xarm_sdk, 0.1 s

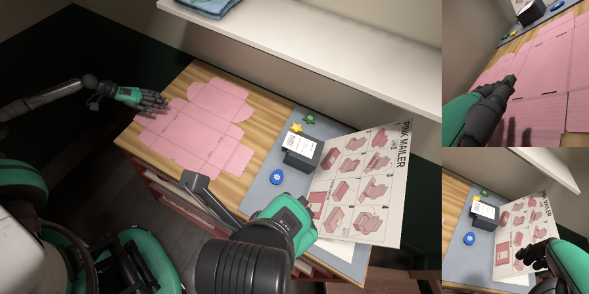R 472 -219 1234, 0 0 -100, 100 0 0, 96, tips 15 -12 123, 21 106 124, 4 106 125, -13 107 122, -28 104 102. L 493 418 884, 20 -15 -97, -81 53 -25, 29, tips 56 -104 74, 26 -141 100, 5 -154 102, -18 -145 98, -40 -123 85. Base. Camera 343 -215 1640, 35 36 -87, 78 -62 6
right.set_servo_cartesian([472.2, -218.7, 1234.3, 180.0, -0.1, 89.9])
right.set_gripper_position(850)
right.move_thumb(14.9, -12.0, 123.1)
right.move_index(21.1, 105.7, 124.2)
right.move_middle(3.9, 106.3, 125.3)
right.move_ring(-12.6, 106.7, 121.6)
right.move_little(-28.2, 104.4, 102.2)
left.set_servo_cartesian([493.3, 418.1, 884.2, -165.6, -1.1, -123.8])
left.set_gripper_position(254)
left.move_thumb(55.7, -103.7, 74.1)
left.move_index(26.1, -141.3, 99.9)
left.move_middle(4.6, -153.6, 101.7)
left.move_ring(-17.6, -144.6, 97.6)
left.move_little(-40.3, -123.1, 84.8)
base.move(0.0, 0.0, 0.0)

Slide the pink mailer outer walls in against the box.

right.set_servo_cartesian([472.1, -218.6, 1234.9, 179.9, -0.1, 90.0])
left.set_servo_cartesian([494.0, 422.4, 881.9, -165.4, -0.3, -123.8])
left.set_gripper_position(252)
left.move_thumb(55.7, -103.7, 74.2)
left.move_index(26.4, -143.8, 96.4)
left.move_middle(4.9, -153.1, 102.2)
left.move_ring(-17.9, -144.3, 97.5)
left.move_little(-40.2, -122.9, 84.2)
